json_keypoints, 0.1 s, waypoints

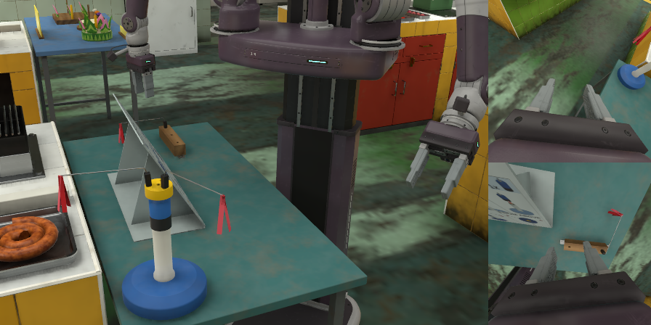R -21 -548 238, -5 4 -100, -42 -91 -2, 52. L 420 379 309, 74 -20 -64, -26 -97 1, 56. Base. Camera 1381 435 766, -83 -37 -42, -41 91 1
{"right": {"points": [-14.9, -552.7, 358.1, -5.8, -515.1, 239.0, -35.9, -580.3, 237.8]}, "left": {"points": [331.5, 403.8, 386.4, 410.2, 342.8, 309.4, 429.7, 416.0, 308.6]}, "base": [0.0, 0.0, 0.000]}

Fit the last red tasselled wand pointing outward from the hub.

{"right": {"points": [-101.1, -577.5, 301.4, -89.7, -540.8, 182.2, -125.4, -603.2, 181.2]}, "left": {"points": [331.3, 404.2, 386.4, 409.9, 342.6, 309.8, 429.5, 415.7, 308.7]}, "base": [0.7, 0.1, 0.001]}
